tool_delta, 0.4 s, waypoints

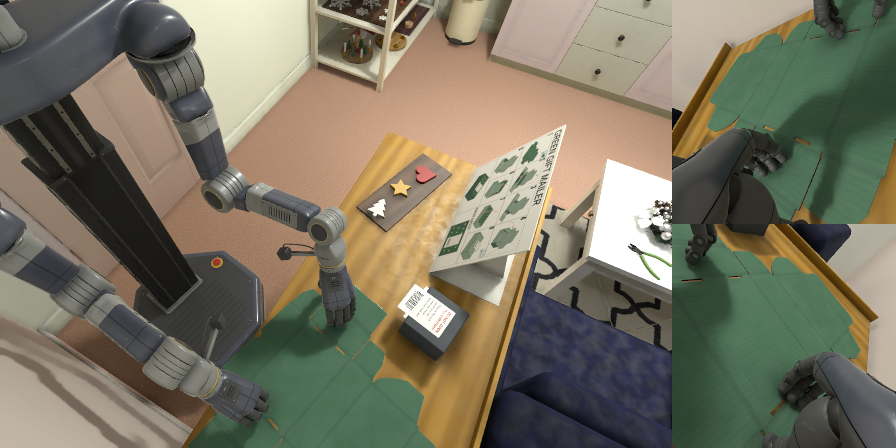R -166 913 139, -8 100 3, 94 8 -34, 44, tips 15 18 124, 21 78 125, 4 76 125, -12 76 122, -28 78 109. L 15 912 347, -1 100 9, -23 -9 97, 64, tips 15 -8 125, 21 -89 125, 4 -86 125, -12 -86 122, -27 -88 109. Base. Camera 933, 3 84 54, 100 -3 0

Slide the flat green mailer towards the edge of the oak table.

R517458508502500496498t500500500i500496501m500499500r500500500l500500500 L531544507498501497499t500500500i500504501m500502500r500500500l500500500 B500500500
